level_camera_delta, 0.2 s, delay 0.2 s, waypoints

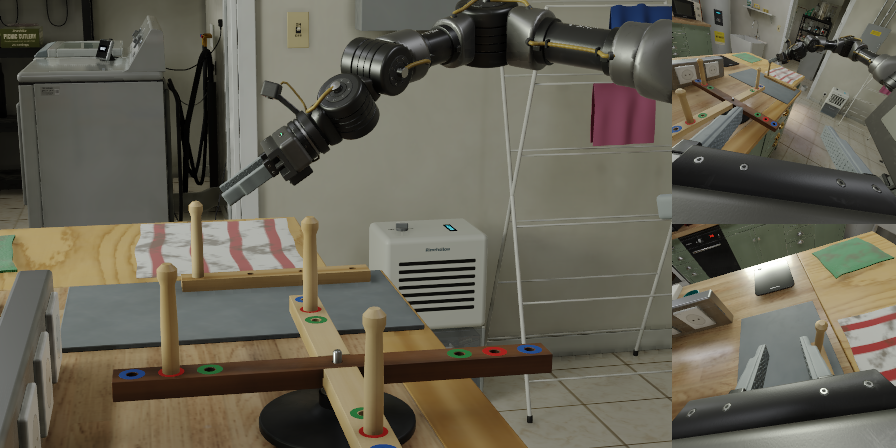R -150 308 1439, -81 57 -13, -16 0 99, 44. L 333 189 871, -52 24 82, 84 -4 54, 110. Camera 1389, 0 24 97, 100 0 0

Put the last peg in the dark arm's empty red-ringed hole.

R456500557501512500500 L500500499500500500500
